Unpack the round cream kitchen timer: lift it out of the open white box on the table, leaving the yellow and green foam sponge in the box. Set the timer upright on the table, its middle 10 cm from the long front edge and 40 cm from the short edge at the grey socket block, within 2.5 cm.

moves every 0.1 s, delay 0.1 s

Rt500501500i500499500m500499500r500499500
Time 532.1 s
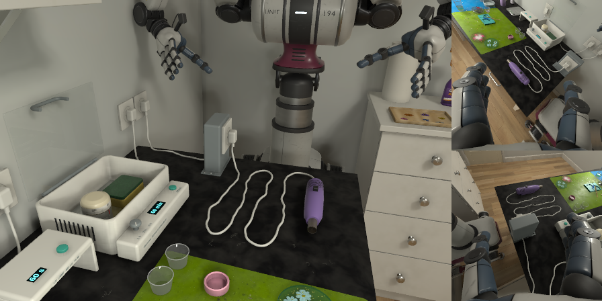C525 R475556501559559446443483420126t500425645i523574647m500574647r477574647e483458508 L595546449425556465450486585126t500576645i523426647m500426647r477426647e602445490

R498501495500502500500t500509500i500491500m500491500r500491500
R495502488501506499500t500512500i500488500m500488500r500488500
R491504481502511499500t500511500i500489500m500489500r500489500
R489505476501514499500t500509499i500490499m500490499r500490499
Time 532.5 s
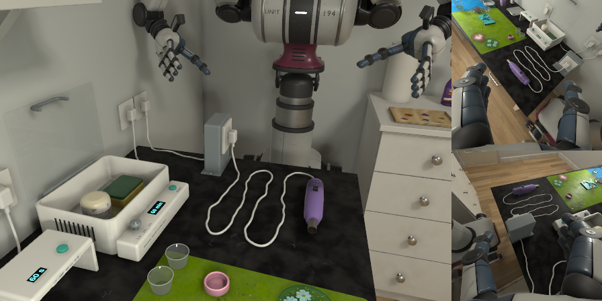C525 R474556497557559443438485423112t500434646i523564647m500564647r477564647e483458508 L595546449425556465450486585126t500576645i523426647m500426647r477426647e602445490

R487506473500517499500t500507499i500489499m500489499r500489499
R487506471499518499500t500506500
R487506471498519499500t500506500i500495500m500495500r500495500
R488506472497519499500t500504500i500499500m500499500r500499500
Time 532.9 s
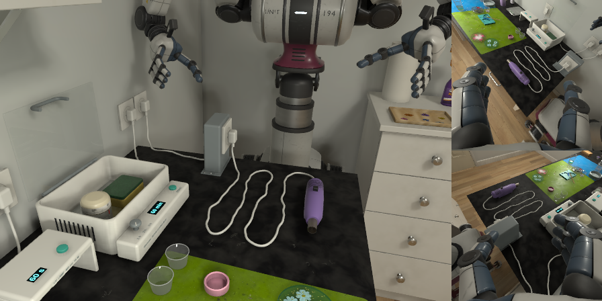C525 R468559485543559431421486440093t500441645i523552646m500552646r477552646e485460506 L595546449425556465450486585126t500576645i523426647m500426647r477426647e602445490

R488506473497519500500t500504501i500495501m500495501r500495501
R488506473497520501500t500501499i500499500m500499500r500499500
R488505472497520501500t500502500i500498500m500498500r500498500e514504493
R488505472498519501500t500510500i500496500m500496500r500496500
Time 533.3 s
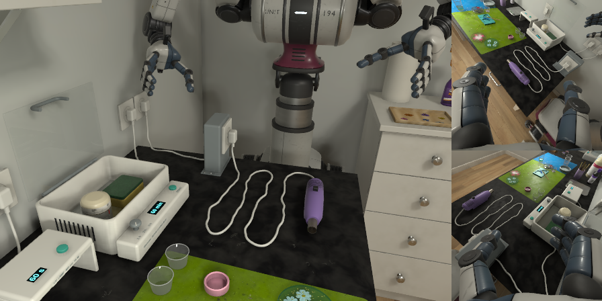C525 R462562473522555420408485465087t500445645i523550647m500550647r477550647e487461504 L595546449425556465450486585126t500576645i523426647m500426647r477426647e602445490

R487506470499519501500t500502500i500501500m500501500r500501500
R487507468500520501500
R486507466502519501500
R485507464504519501500e516499499
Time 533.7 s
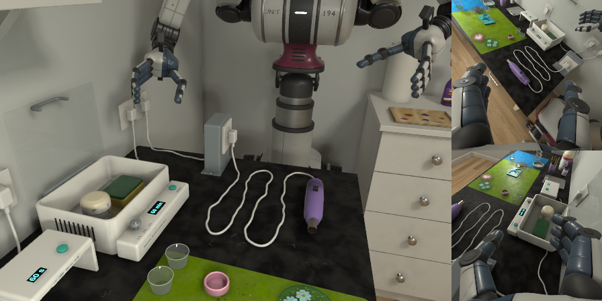C525 R456564460499555417402484491084t500448645i523550647m500550647r477550647e494462502 L595546449425556465450486585126t500576645i523426647m500426647r477426647e602445490

R484507463506518499500e510497501
R483507462508517497500e507499500
R483507461509516495500e501501499
R483507460510515494500
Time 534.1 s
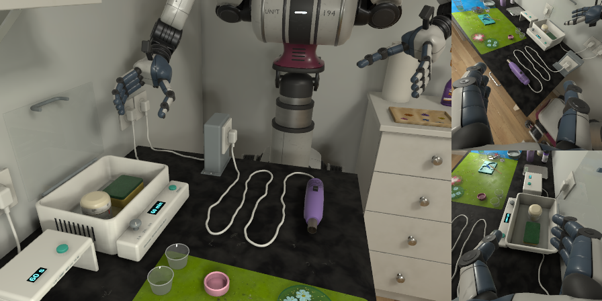C525 R449568444481563425402487514086t500447645i523550647m500550647r477550647e498462501 L595546449425556465450486585126t500576645i523426647m500426647r477426647e602445490

R483507460511514493500
R483507461511513491500
R482507462510513491500
R481506462508514492500
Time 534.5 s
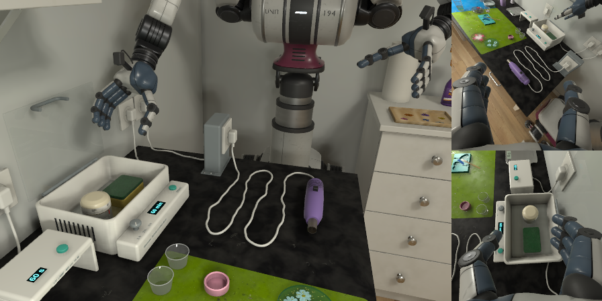C525 R441571428476576440406495532086t500447645i523550647m500550647r477550647e487464502 L595546449425556465450486585126t500576645i523426647m500426647r477426647e602445490

R483506466506514494500
R486506471505512496500
R489506477504509497500
R491506482
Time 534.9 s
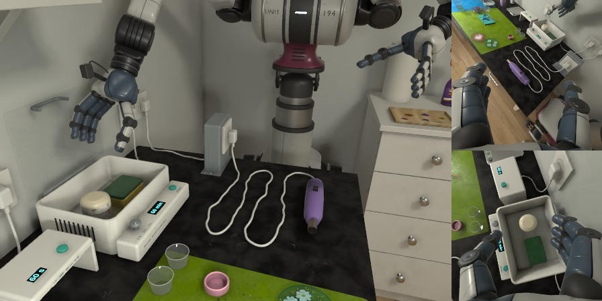C525 R434574414472584453413499550086t500447645i523550647m500550647r477550647e470474501 L595546449425556465450486585126t500576645i523426647m500426647r477426647e602445490

R494504488500502499500
R497502495e495507499
Re496502501
hold
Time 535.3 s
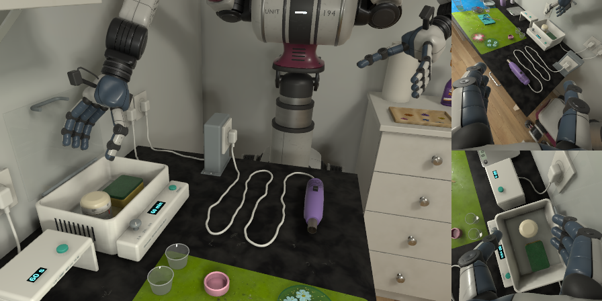C525 R432576410472584454415500552086t500447645i523550647m500550647r477550647e467481499 L595546449425556465450486585126t500576645i523426647m500426647r477426647e602445490

hold
hold
R501504499e506502496 L500504500e504501500
R501514499e513507490 L500512499501500500500e510506499
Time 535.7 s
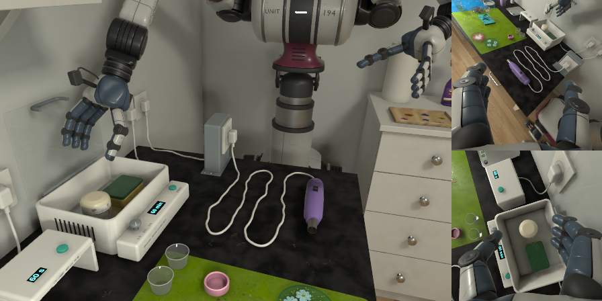C525 R432576410472584454415500552086t500447645i523550647m500550647r477550647e468481499 L595546449425556465450486585126t500576645i523426647m500426647r477426647e603445490

R500524499501500500500e516513485 L500521498e513512496
R499530499e515517484 L500527498501500500500e514517492
R499530500501500500500e513518484 L500529498e518518490
R500526501e511516485 L500533497502500499500e515522485
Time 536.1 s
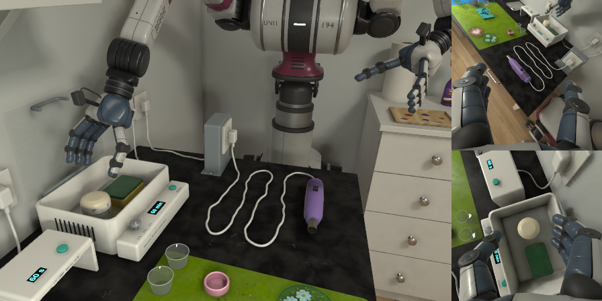C525 R432587410472585455415500552086t500447645i523550647m500550647r477550647e472487494 L595556449425557466450484585126t500576645i523426647m500426647r477426647e608450487

R501520500e509511488 L499537495505500499500e504527479
R500512499499500501500e508506491 L499532495505500499500e494527481
R499501500e507499496 L499518497503500499500e492517490
R500494500499500500500e505496500 Le496505499
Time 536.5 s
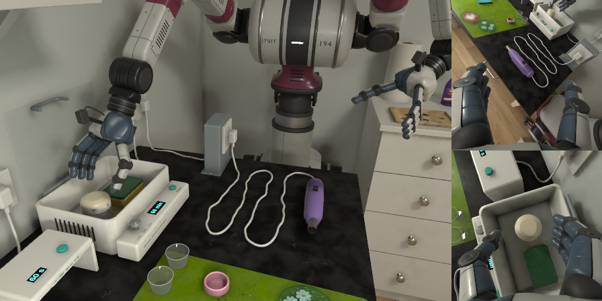C525 R432595410472585455415500552086t500447645i523550647m500550647r477550647e476492488 L594570447426560469449480584126t500576645i523426647m500426647r477426647e610461479

R500494501e503498500
hold
hold
R499514498500498500500t500502500i500498500m500498500r500498500
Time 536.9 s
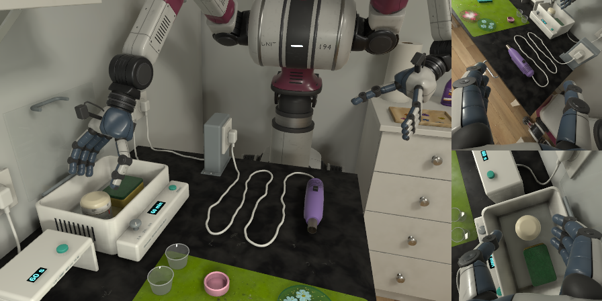C525 R432593410472584454415500552086t500447645i523550647m500550647r477550647e477491488 L594570447426560469449480584126t500576645i523426647m500426647r477426647e609462480

R498523498498496501500t500503500i500499500m500499500r500499500
R496531497498494501500t500508500i500496500m500496500r500496500
R496533496499494501500t500502500i500499500m500499500r500499500
R497528496499495501500t500506500i500496500m500496500r500496500
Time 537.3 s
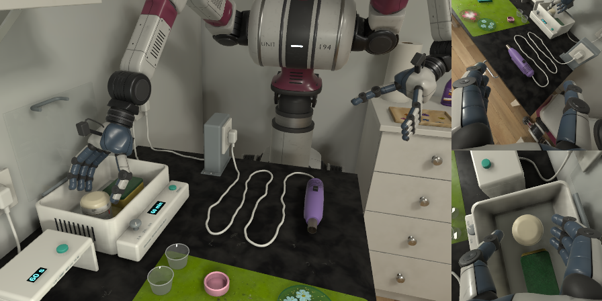C525 R431605408474583451411500546079t500452645i523548647m500548647r477548647e471499486 L594570447426560470449480584126t500576645i523426647m500426647r477426647e609462479

R498522497499497500500t500499500i500499500m500499500r500499500
R498518498499498500500i500501500m500501500r500501500
R499514498i500501500m500501500r500501500 L500501500
R500507499
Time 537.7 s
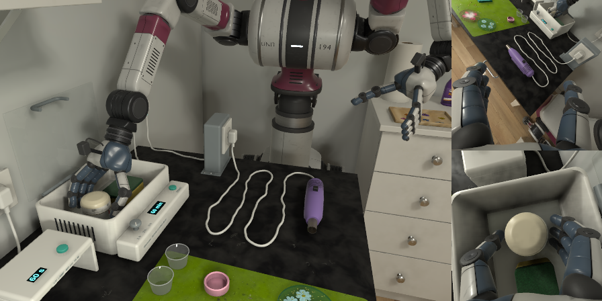C525 R430612407476583449410500543078t500452645i523547647m500547647r477548647e468505486 L594570447426560469449480584126t500576645i523426647m500426647r477426647e609462479

hold
hold
Rt500504499i500496500m500496500r500495500
Rt500512500i500488500m500488500r500487501
Ri500488500m500488500
